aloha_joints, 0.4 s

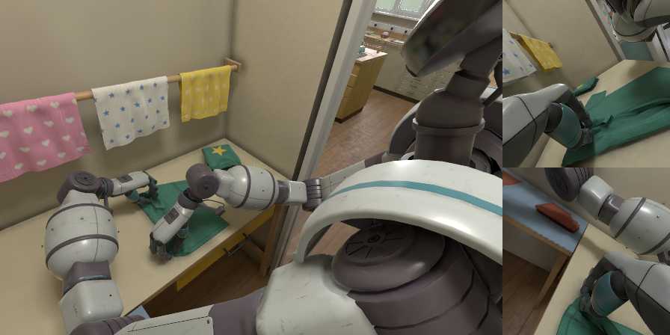R joints 52 14 -53 106 48 -74 -20, 534 186 822, 1 4 -100, 14 99 4, 4, tips 21 44 153, 30 71 155, 6 67 155. L joints 60 30 -34 74 98 -72 -72, 764 115 836, 4 -38 -93, -9 92 -38, 5, tips 22 -45 153, 30 -69 155, 6 -71 154. Torso joints 494. Base. Camera 116 413 1526, 46 -64 -61, -75 -65 12
[1.040, 0.519, -0.602, 1.283, 1.704, -1.250, -1.265, 0.04, 0.022, -0.045, 0.153, 0.030, -0.069, 0.155, 0.006, -0.071, 0.154, 0.905, 0.243, -0.928, 1.847, 0.846, -1.297, -0.354, 0.04, 0.021, 0.044, 0.153, 0.030, 0.071, 0.155, 0.006, 0.067, 0.155, 0.494, 0.000, 0.000, 0.000]

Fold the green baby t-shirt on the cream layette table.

[1.040, 0.518, -0.602, 1.283, 1.704, -1.250, -1.265, 0.00, 0.022, -0.051, 0.153, 0.030, -0.061, 0.154, 0.006, -0.063, 0.154, 0.902, 0.245, -0.927, 1.847, 0.848, -1.293, -0.357, 0.00, 0.021, 0.049, 0.153, 0.030, 0.063, 0.155, 0.006, 0.061, 0.155, 0.493, 0.000, 0.000, 0.000]
